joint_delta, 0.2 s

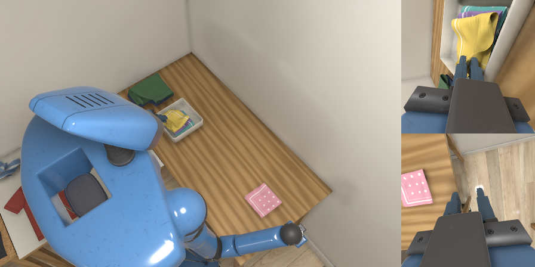R joints 34 6 119 14 -106 -26, 459 -411 959, 38 2 -92, -3 -100 -3, 34. L joints 69 -8 101 54 -81 -162, 370 472 864, 81 -12 -57, -58 -7 -81, 9. Torso joints 711. Base. Camera -26 -515 2378, 28 44 -85, 80 -60 -5

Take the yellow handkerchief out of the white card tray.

L497498508497500509491 B500500500
